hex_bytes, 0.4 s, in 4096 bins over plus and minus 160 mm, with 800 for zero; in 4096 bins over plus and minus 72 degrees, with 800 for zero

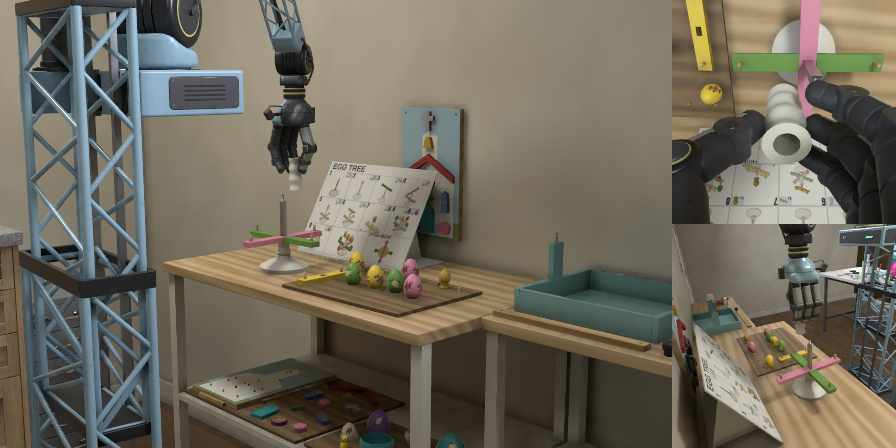R -109 236 2397, 1 100 0, -66 0 75, 30, tips 0 -27 176, 30 25 178, 0 27 179, -30 23 178. Camera 527, 0 16 99, 100 1 0

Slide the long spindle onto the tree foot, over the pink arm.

7889A47FB800800800E578007EB80B800800800800800800800800800
